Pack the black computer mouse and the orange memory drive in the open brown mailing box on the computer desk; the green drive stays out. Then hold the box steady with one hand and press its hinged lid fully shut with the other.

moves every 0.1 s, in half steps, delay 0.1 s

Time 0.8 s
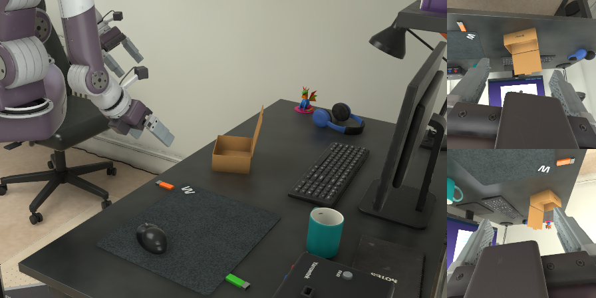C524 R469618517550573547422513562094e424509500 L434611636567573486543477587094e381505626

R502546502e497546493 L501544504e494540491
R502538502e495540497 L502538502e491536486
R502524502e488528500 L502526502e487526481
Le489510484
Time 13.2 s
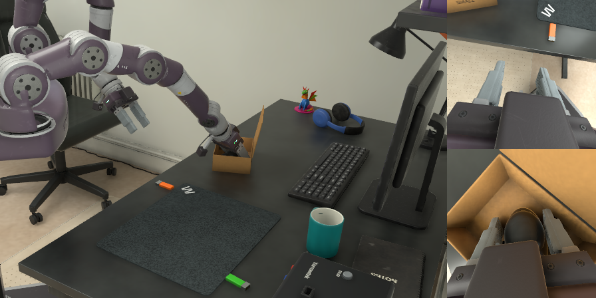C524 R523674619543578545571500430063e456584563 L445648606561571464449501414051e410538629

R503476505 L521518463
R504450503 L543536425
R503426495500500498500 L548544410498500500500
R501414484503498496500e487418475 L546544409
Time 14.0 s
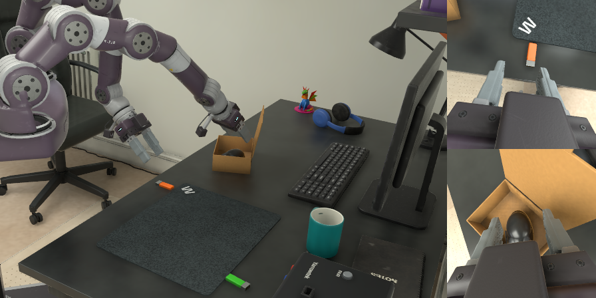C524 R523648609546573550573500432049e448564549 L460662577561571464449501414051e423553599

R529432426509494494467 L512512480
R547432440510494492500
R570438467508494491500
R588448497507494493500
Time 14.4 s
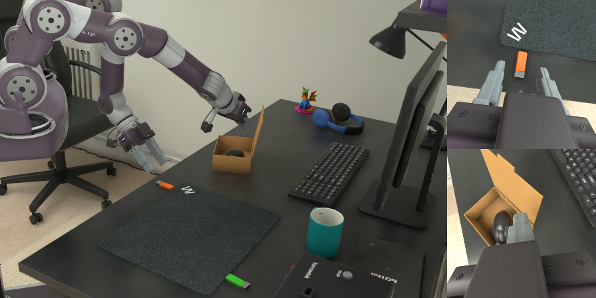C524 R528635595548567557576501435000e446561539 L462664572561570464449501414051e423554596

R597474527509494494500
R597500546510496492500e566566515
R580540550510496490500e555596519 Le501498494
R556566546510496490500 L502500502
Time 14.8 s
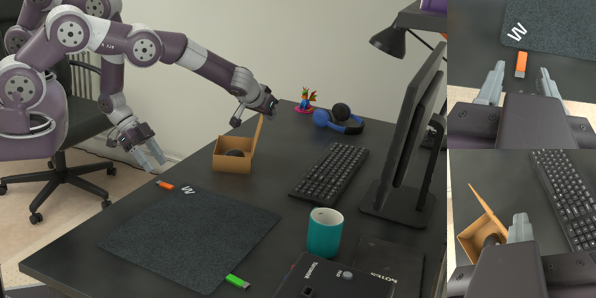C524 R548629598548561563579501438000e459568541 L462664573561570464449501414051e423554596

R531562529510496492500
R514538513
R505520505503500496500e501516496
hold
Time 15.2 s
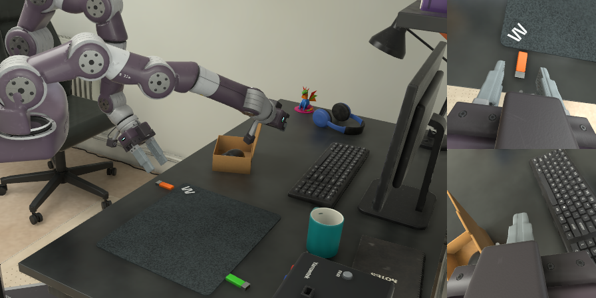C524 R555640604549555567581500441000e465587543 L462663573561570464449501414051e423554596

hold
hold
hold
hold
hold
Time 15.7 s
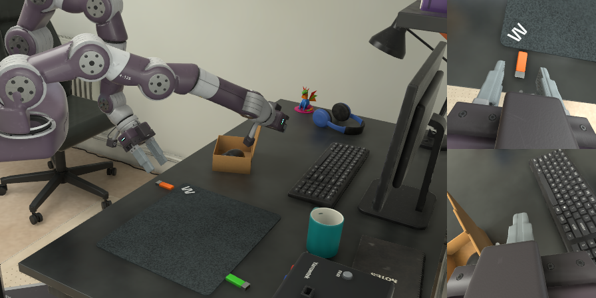C524 R555641604550554568581500441000e465587543 L462663573561570464449501414051e424554596

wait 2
L518522491
L535540478
R504504501 L542544474
L539538477
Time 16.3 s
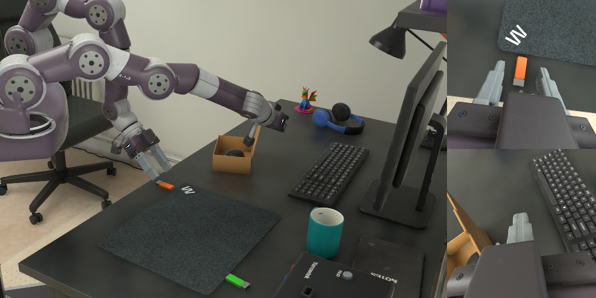C524 R555641604550554568581500441000e465587543 L467669569561570464449500414051e426558594

L527528487
L513522496
L504512499
L502504500
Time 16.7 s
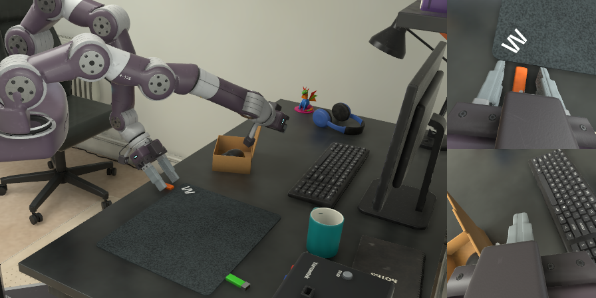C524 R555641604550554568581500441000e465587543 L471674566561570464449500414051e429565591

hold
L502502502500502502462
hold
L502500502500500500500
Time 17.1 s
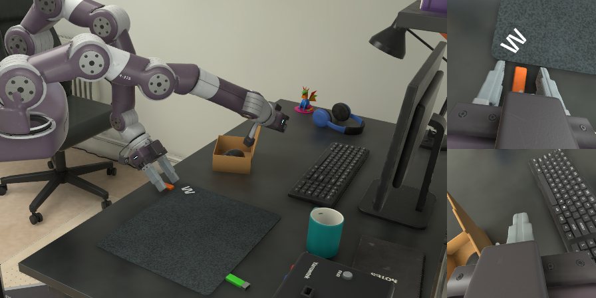C524 R555641604550554568581500441000e465587543 L472675566560571463448500414051e429565591

hold
hold
L502502502
hold
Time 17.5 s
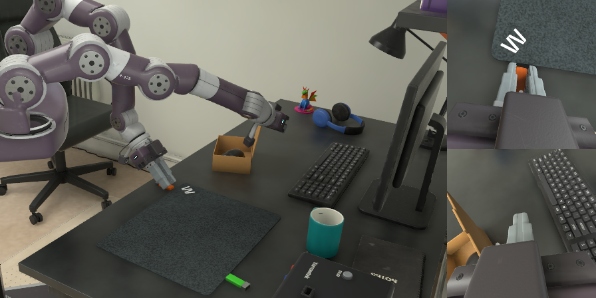C524 R555641604550554568581500441000e465587543 L472674566561571464448500414018e429565591

hold
L514464521500494500494
L530428543500486500500
L546428566500478500500
L559446583500472498500
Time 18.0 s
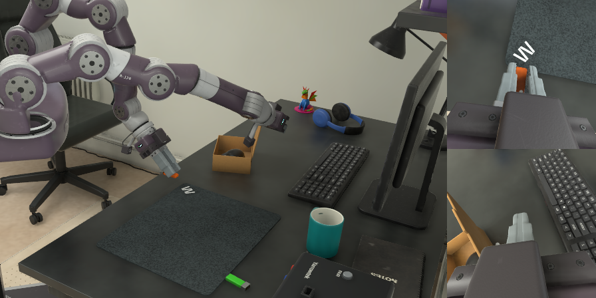C524 R555641604550554568581500441000e465587543 L477663574564570469456500410018e427555596

L567462593500470498500
L568474597500468498500
L568480597500466498500
L568484597500466498500
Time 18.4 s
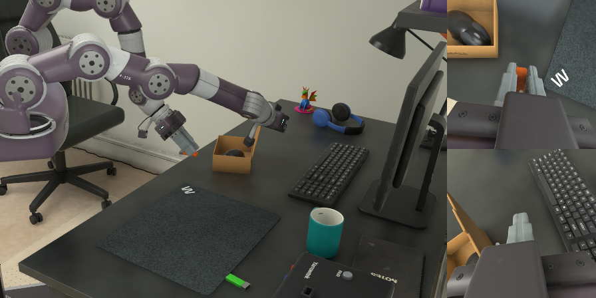C524 R555641604550554568581500441000e465587543 L491656593570569484478500403018e428552605

L568488599500468498500
L566492601500468498500
L566492601500466498500
L566492599500468498500
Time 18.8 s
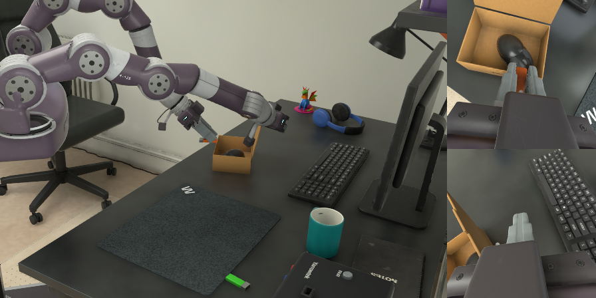C524 R555641604550554568581500441000e465587543 L506654614573569501501500400018e431554613

L560494589500470500500
L548496575500476500500
L528498544500486498500
L511500518
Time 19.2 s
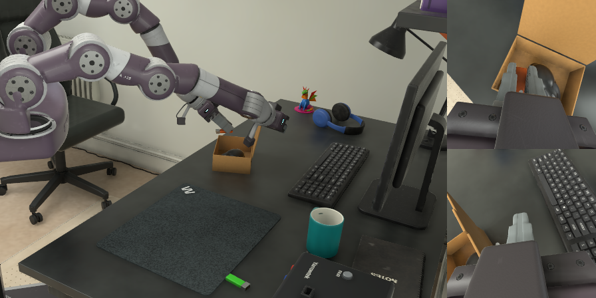C524 R555641604550554568581500441000e465587543 L516653628572568513517500402018e434558617

hold
hold
L522510500499500506500
L539520498498502512500
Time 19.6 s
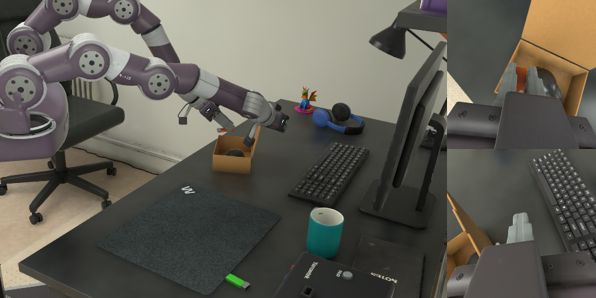C524 R555641604550554568581500441000e465587543 L516653628572568513518500402018e434558617

L535536497497504516500
L521548498497504514500
L508554500
L502556502500500502500
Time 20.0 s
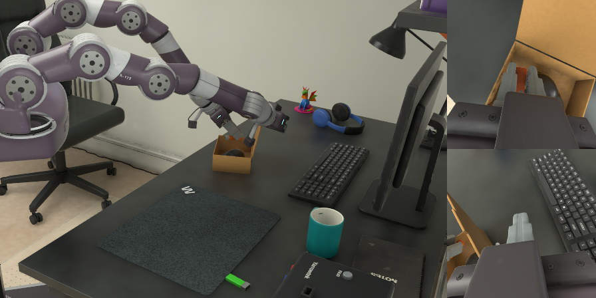C524 R555641604550554568581500441000e465587543 L523661627565575511516500401018e439565617

L497552504
L499544504
L499534504
L499526504500500500510
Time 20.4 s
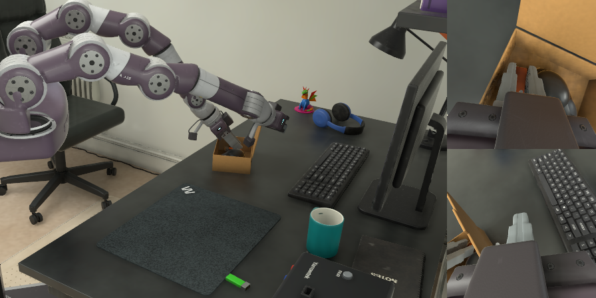C524 R555641604550554568581500441000e465587543 L523672627565576511516501401018e441576617

L499514504500500500505
hold
hold
hold
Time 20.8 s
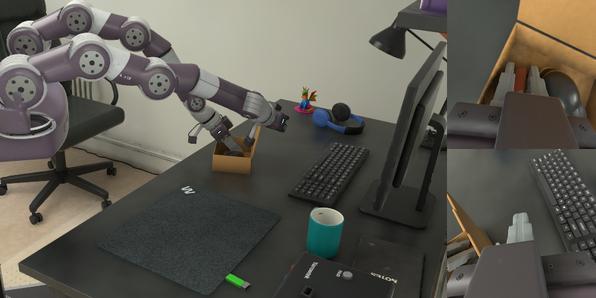C524 R555641604550554568581500441000e465587543 L523673627565576511516501401023e441577617

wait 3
L499504504
L497504504
hold
hold
L501502504
L501498504
L499478504
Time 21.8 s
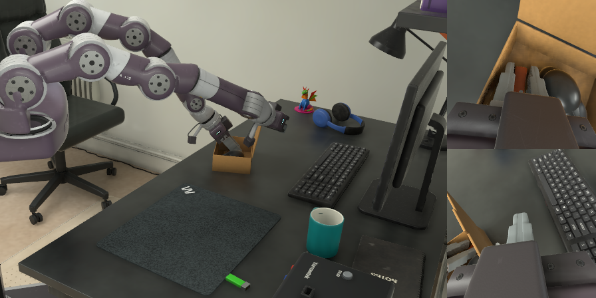C524 R555641604550554568581500441000e465587543 L523673627565576511516501401023e441577617

L499456504498502500500
L499444504498510498500
L499444506498516498500
L496452509498524498500
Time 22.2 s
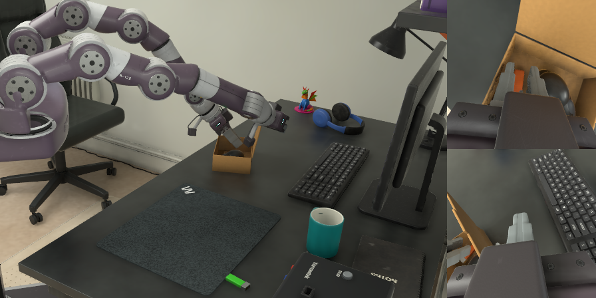C524 R555641604550554568581500441000e465587543 L522663627566574508512500401023e439567619

L489460512499534496540
L481470515497538495540
L473478521497538495540
L469490524496540497519
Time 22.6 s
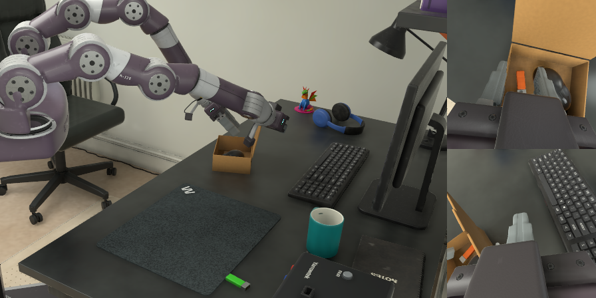C524 R555641604550554568581500441000e465587543 L520655629569572493491499400059e439559625

L468500526496540497500
L468508528497538495500
L466516528497538495500
L468520526497538495500
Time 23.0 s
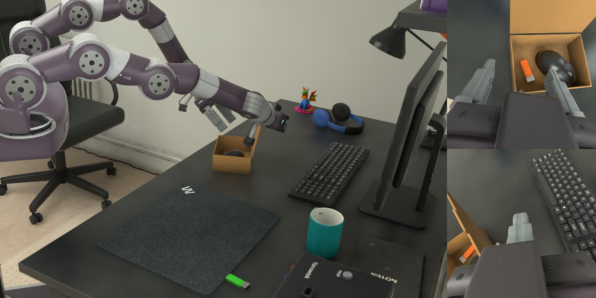C524 R555641604550554568581500441000e465587543 L513653634566570473463499407078e436559636

L469526524497538495500
L471528523497538495500
L473530523497538495500
L476530520497534495500
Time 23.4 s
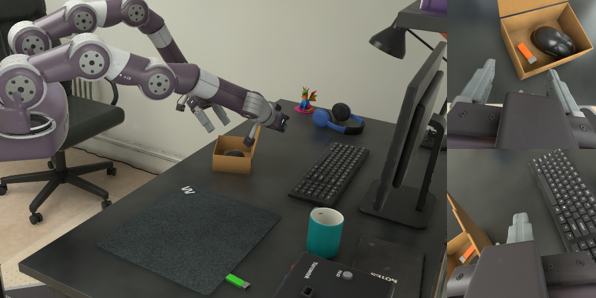C524 R555641604550554568581500441000e465587543 L506658639558567453438499421078e434567646

L478530516499530496500
L487520512498518498500
hold
hold
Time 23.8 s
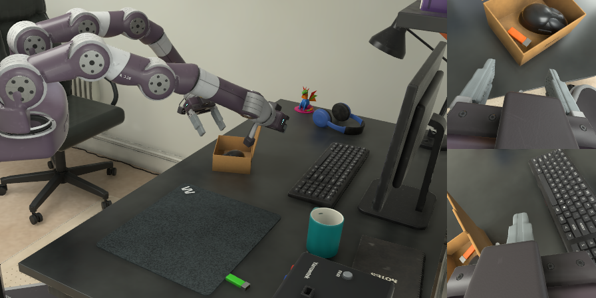C524 R555641604550554568581500441000e465587543 L501663642548564441423500437078e433577652

L502502502
L502504502500500500500
hold
L505508497500500500496
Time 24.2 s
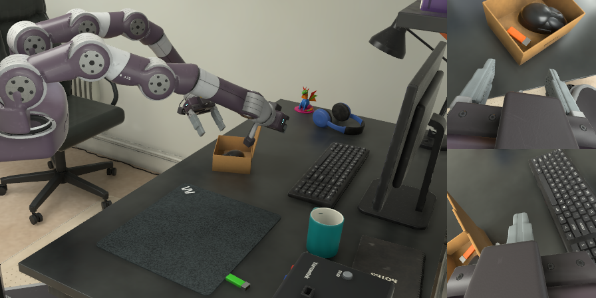C524 R555641604550554568581500441000e465587543 L501663642548564441423500437078e433577652

L515522485
L525534474
L531536467
L531528467
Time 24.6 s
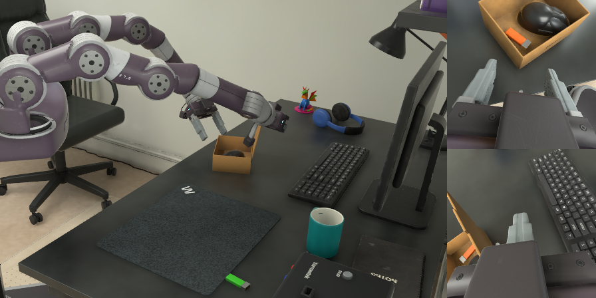C524 R555641604550554568581500441000e465587543 L505668638548565441423500437074e436583649

L523516476
L515506487500498498500
L507504495
hold
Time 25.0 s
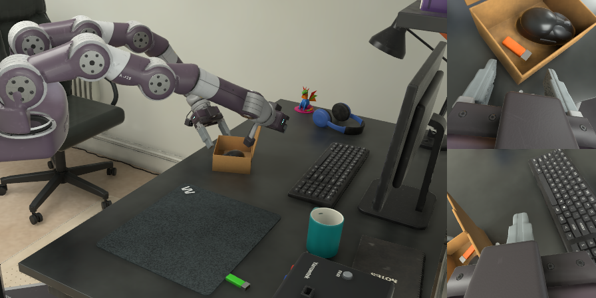C524 R555641604550554568581500441000e465587543 L509670633549564441423500436074e437586646

hold
L502502502500500500480
hold
hold
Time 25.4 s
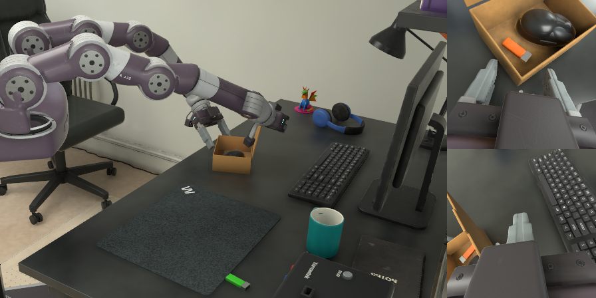C524 R555641604550554568581500441000e465587543 L509670633549564441423501436057e437585646

hold
R495500503
R479498502 L504502503
R463492503 L504502501
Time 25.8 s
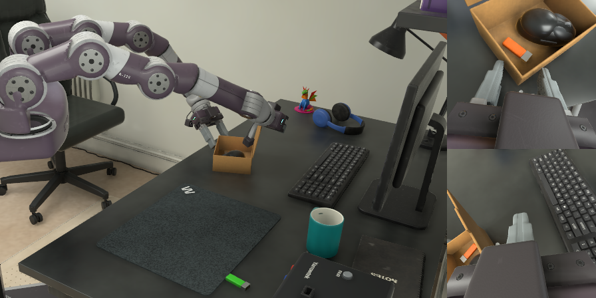C524 R553641604550554568581500441000e463585543 L509670633549564441423501436054e437585646

R452486505
R444484505
R433486507
R425494510
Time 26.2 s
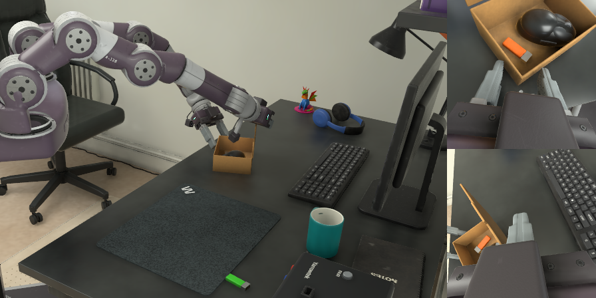C524 R540637604550554568580500440000e454577542 L509670632549564441423501436054e437586646

R420506511e440472492
R421520509e442482493
R425534510e448494494 L504504501
R431546509e456506495 L504504501
